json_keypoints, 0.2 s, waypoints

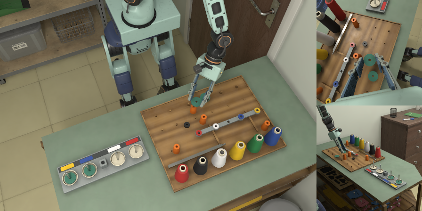R 440 91 97, 25 -37 -90, -83 -56 0, 43. Base. Camera 993 -283 1221, -45 17 -87, 38 93 -2
{"arm": {"points": [409.7, 135.4, 204.0, 465.7, 108.9, 96.6, 413.8, 73.7, 96.6]}, "base": [0.0, 0.0, 0.000]}

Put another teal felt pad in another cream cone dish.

{"arm": {"points": [424.2, 85.1, 211.2, 477.3, 55.0, 103.7, 427.2, 24.2, 103.7]}}
